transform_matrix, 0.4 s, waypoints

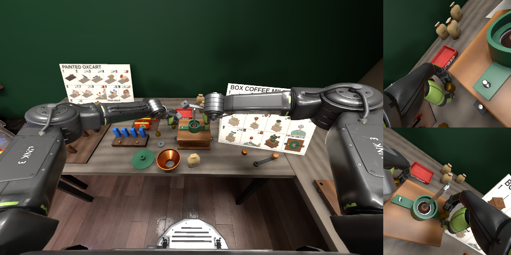R 545 -73 114, 0 1 -100, 99 -17 0, 26, tips 16 27 124, 24 66 125, 6 68 125, -10 41 57, -22 41 53. L 626 109 24, 0 1 -100, -94 34 0, 29, tips 15 -25 124, 24 -69 125, 7 -69 125, -10 -40 66, -21 -39 60. Base. Head 0 47. Camera 104 0 558, 69 0 -73, 0 -100 0
right matrix: 0.165 0.986 0.004 0.545 0.986 -0.165 0.006 -0.073 0.007 0.003 -1.000 0.114; gripper: 0.026; thumb: 0.016 0.027 0.124; index: 0.024 0.066 0.125; middle: 0.006 0.068 0.125; ring: -0.010 0.041 0.057; little: -0.022 0.041 0.053
left matrix: -0.337 -0.942 0.001 0.626 -0.942 0.337 0.005 0.109 -0.005 0.001 -1.000 0.024; gripper: 0.029; thumb: 0.015 -0.025 0.124; index: 0.024 -0.069 0.125; middle: 0.007 -0.069 0.125; ring: -0.010 -0.040 0.066; little: -0.021 -0.039 0.060
base: 0.000 0.000 0.000
head: 0.004 0.813

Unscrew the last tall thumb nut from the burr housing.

right matrix: 0.788 0.616 -0.001 0.544 0.616 -0.788 0.000 -0.070 -0.001 0.000 -1.000 0.114; gripper: 0.021; thumb: 0.015 0.027 0.124; index: 0.024 0.062 0.126; middle: 0.006 0.062 0.125; ring: -0.010 0.041 0.066; little: -0.021 0.039 0.060
left matrix: -0.337 -0.942 0.001 0.626 -0.942 0.337 0.004 0.110 -0.004 0.001 -1.000 0.023; thumb: 0.016 -0.025 0.124; ring: -0.010 -0.041 0.065
